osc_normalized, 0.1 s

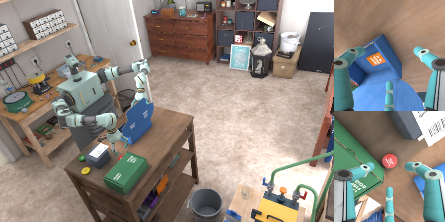R 626 -267 957, 0 0 -100, -41 91 0, 75, tips 0 -45 146, 39 23 147, -39 23 147. L 505 126 952, 0 -24 -97, 4 97 -24, 114, tips 0 65 147, 56 -32 146, -56 -32 147. Base. Camera 1627 -947 2053, -51 62 -60, 83 55 -13

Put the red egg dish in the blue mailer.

[0.000, -0.002, -0.071, 0.000, 0.000, 0.000, -0.04, 0.000, 0.000, 0.000, 0.000, 0.000, 0.000, 0.000, 0.000, 0.000, 0.000, 0.000, 0.000, 0.000, 0.000, 0.000, -0.60, 0.000, 0.000, 0.000, 0.000, 0.000, 0.000, 0.000, 0.000, 0.000, 0.000, 0.000, 0.000]
